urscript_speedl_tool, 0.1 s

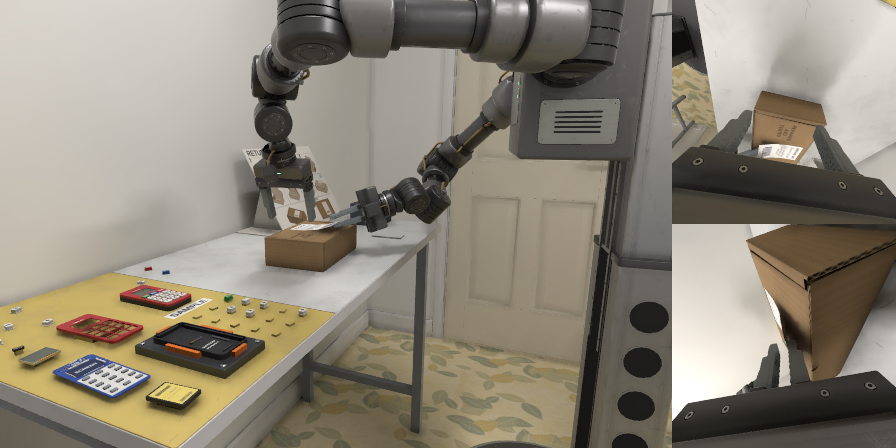R -1 215 1107, -95 29 -13, 30 94 -12, 13. L -97 167 942, 12 94 32, -93 0 36, 85. Base. Camera 308, 0 20 98, 100 0 0

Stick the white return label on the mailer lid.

speedl(in_tool([-0.028, 0.004, -0.059, 0.00, 0.00, 0.00]), a=5) # right
rq_move(225) # right
speedl(in_tool([0.000, 0.000, 0.000, 0.00, 0.00, 0.00]), a=5) # left
rq_move(58) # left
set_base([0.000, 0.000, 0.00])
